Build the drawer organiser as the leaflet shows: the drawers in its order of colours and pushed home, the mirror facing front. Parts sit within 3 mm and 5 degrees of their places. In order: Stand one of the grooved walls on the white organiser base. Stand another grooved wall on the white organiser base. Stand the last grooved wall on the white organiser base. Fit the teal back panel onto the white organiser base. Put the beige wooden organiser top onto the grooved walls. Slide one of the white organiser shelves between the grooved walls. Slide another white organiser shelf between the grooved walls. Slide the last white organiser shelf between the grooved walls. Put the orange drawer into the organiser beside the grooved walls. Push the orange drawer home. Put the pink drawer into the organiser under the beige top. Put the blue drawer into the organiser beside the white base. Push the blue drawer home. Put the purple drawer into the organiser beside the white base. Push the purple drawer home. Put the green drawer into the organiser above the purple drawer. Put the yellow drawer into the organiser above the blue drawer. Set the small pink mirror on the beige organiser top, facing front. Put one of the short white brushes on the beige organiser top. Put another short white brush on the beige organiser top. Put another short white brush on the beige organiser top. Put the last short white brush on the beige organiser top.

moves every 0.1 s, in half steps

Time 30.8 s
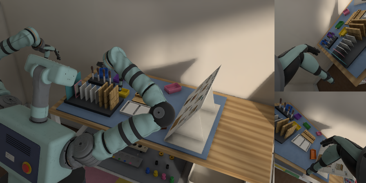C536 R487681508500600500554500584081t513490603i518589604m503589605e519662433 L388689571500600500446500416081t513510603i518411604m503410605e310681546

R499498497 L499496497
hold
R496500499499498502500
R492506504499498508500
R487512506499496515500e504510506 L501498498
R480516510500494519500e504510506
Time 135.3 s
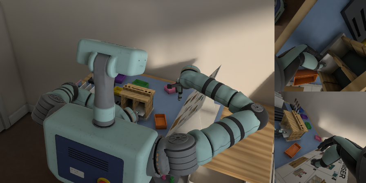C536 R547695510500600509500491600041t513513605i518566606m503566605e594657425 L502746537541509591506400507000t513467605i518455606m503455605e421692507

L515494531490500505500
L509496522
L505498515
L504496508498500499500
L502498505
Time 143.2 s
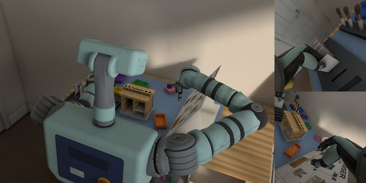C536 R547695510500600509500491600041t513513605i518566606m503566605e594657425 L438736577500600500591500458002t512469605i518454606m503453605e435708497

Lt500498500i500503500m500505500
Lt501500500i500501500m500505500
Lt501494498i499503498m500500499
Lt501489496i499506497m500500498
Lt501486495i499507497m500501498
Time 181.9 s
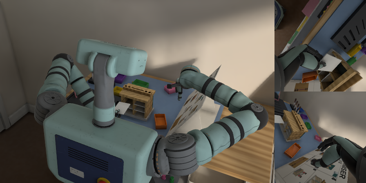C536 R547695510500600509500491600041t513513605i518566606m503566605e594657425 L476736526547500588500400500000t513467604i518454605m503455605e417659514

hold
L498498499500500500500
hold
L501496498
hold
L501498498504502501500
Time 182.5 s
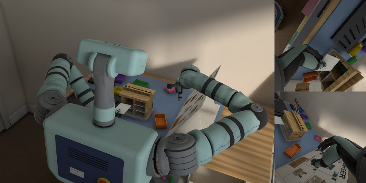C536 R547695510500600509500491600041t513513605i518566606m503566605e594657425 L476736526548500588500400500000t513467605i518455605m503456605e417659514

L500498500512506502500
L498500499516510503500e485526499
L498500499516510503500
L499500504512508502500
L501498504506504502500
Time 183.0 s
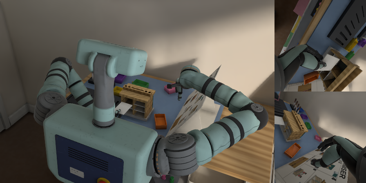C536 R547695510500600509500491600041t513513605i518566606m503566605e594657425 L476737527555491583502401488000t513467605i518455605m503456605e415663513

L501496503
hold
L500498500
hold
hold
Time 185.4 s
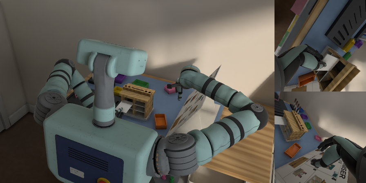C536 R547695510500600509500491600041t513513605i518566606m503566605e594657425 L479737531549490586504401486000t513467605i518455605m504456605e419665514

L517496536
L519498543497500501500
L519496547490500505500
L520494545482500509500
L518494538480500508500
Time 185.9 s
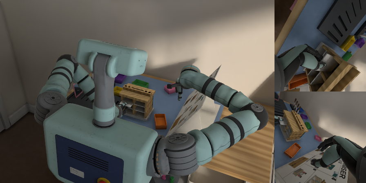C536 R547695510500600509500491600041t513513605i518566606m503566605e594657425 L485737544549497587507400493000t513467605i518455605m504456605e422659514

L515494531485500505500
L509496522492500504500
L505496515
L504498508
L501498504
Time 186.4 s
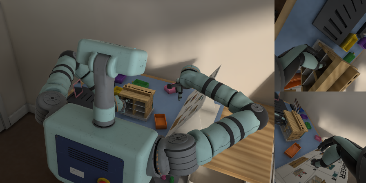C536 R547695510500600509500491600041t513513605i518566606m503566605e594657425 L488737550549505587510400500000t513467605i518455605m504456605e425655514

L499498502
hold
Lm500503499
hold
Lt501491497i499504498m500502499
Lt500497499i500501499m500501499
Lt500501500i500499500m500499500
Lt500501500i500499500
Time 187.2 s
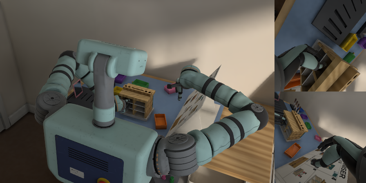C536 R547695510500600509500491600041t513513605i518566606m503566605e594657425 L488737550549505587510401500001t513469605i518454605m503455605e425655514

Lt500502500i500498500m500498500
Lt500502500i500497500m500497500
L499496497t500505499i500495500m500494500
Lt500504499
Lt500502499
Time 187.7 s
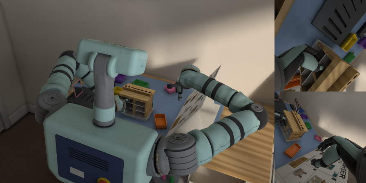C536 R547695510500600509500491600041t513513605i518566606m503566605e594657425 L488737550549505587510401500010t512473605i518450605m503450605e425655514

Li500499501
hold
L495498490m500499500
L490498480
L487496472
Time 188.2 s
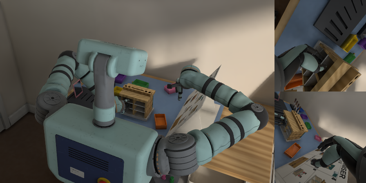C536 R547695510500600509500491600041t513513605i518566606m503566605e594657425 L487737547549505587510401500012t513473604i518449606m503448605e424656514

L486496468
L491496478
hold
L499498497
hold
R499494497 L499496497t500503500i500496499m500497500
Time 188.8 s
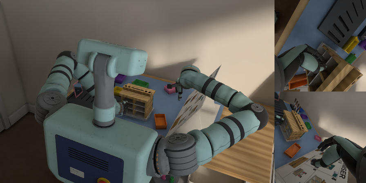C536 R547695510500600509500491600041t513513605i518566606m503566605e594657425 L485737544549505587510401500012t513473604i518449606m503448605e422656514

R499476496 L498496489496494494500t500509500i500491499m500491500
R501454496 L497494478491486484500t500514500i500486500m500486500
R504426495 L501492462484478473500t500517500i500483500m500484500e494508500
R506398494 L506488451478470465500t500519500i500482500m500482500
R508386494 L521484452475466462500t500519500i500482500m500482500
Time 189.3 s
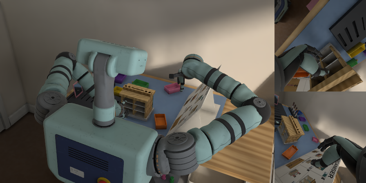C536 R548680510500600509500491600041t513513605i518566606m503566605e594648424 L485735536535508593490401512048t512491604i518430605m503430605e421658514

R506392494 L534480457473466461500
R506416496 L545476467472466460500
R503444497 L551476476472466460500
R501470498 L553476482471466462500
L553474487469466462500
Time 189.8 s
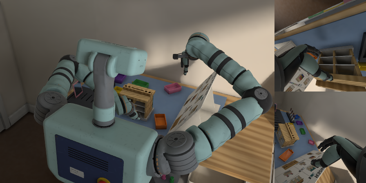C536 R549660509499600509500491600041t513513605i518566606m503566605e591639423 L497731528509527596448419527074t512504604i518418605m503418605e425661514

L554474491466466463500
L554474496466466463500e522500499
L554474498468466463500
L551474499466468465500
L551476501464468464500
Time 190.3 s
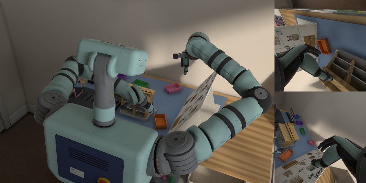C536 R549660509500600509500491600041t513513605i518566606m503566605e591639423 L510726527493554584418448526074t512504604i518418605m503418605e430662513

L550478503463468466500
L549476506463468466500
L549476506463468468500
L545478505463470468500
L542480506464472470500
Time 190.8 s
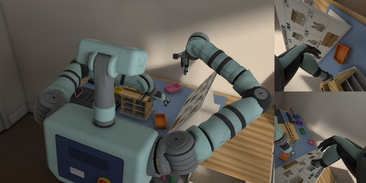C536 R549660509500600509500491600041t513513605i518566606m503566605e591639423 L526721527493585552401488507074t512504604i518418605m503418605e435665513

L530486506472480477500
L518488504482488485500
L508492501492494493500
L501496498499498497500
L499498497501500498500
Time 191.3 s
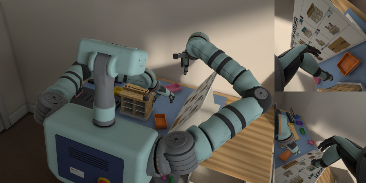C536 R549660509500600509500491600041t513513605i518566606m503566605e591639423 L531719528498593537400499496074t512504604i518418605m503418605e436667512

hold
hold
R500508500498500499500e499512508 L496508499e501516503
R499526502e502528511 L498526499e502542507
R499540502e506544513 L500542500e502564511
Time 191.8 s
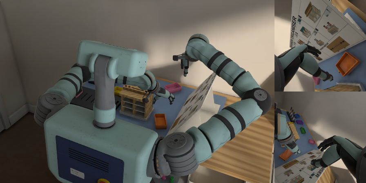C536 R549664509500600508500492600041t513513605i518566606m503566605e592642424 L531722528499593537400500496074t512504604i518418605m503418605e436671513

R501548503e511552512 L500550500497500501500e502572513
R499552502e511554512 L497552501e500574513
R497542497e509548512 L498542499e500564513
R496534494500500500500e509542512 L499534496e502556513
R497534497e508542513 L498534495e502556513
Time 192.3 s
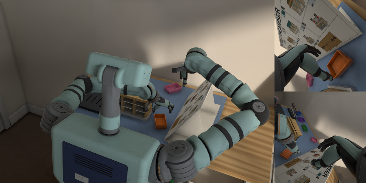C536 R550678510500600508500492600041t513513605i518566606m503566605e595655426 L532736528498593536400499496074t512504604i518418605m503418605e436690517

R497532497e508542513 L497532497e501554515
R499530497e509542512 L498530499e501554515
R497526497e507538511 L498526499503500499500e503552516
R496512494e505530510 L499512497e503544516
R496496492 L497496497e503524510
